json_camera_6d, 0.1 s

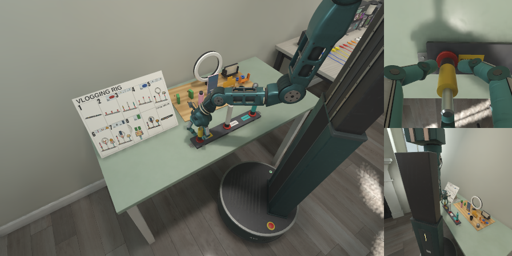R 42 25 1009, 1 65 76, 100 -3 2, 37, tips 0 -27 152, 22 13 152, -24 14 152. Base. Camera 846, 0 -65 -76
{"arm": {"position": [0.042, 0.025, 1.009], "rotation": [-0.037, -0.757, 0.653, 0.999, -0.032, 0.020], "gripper": 0.037, "thumb": [0.000, -0.027, 0.152], "index": [0.022, 0.013, 0.152], "middle": [-0.024, 0.014, 0.152]}, "base": [0.000, 0.000, 0.000]}

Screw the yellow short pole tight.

{"arm": {"position": [0.042, 0.025, 1.009], "rotation": [-0.037, -0.757, 0.653, 0.999, -0.032, 0.020], "gripper": 0.039, "thumb": [0.000, -0.027, 0.152], "index": [0.023, 0.014, 0.153], "middle": [-0.024, 0.014, 0.153]}, "base": [0.000, 0.000, 0.000]}
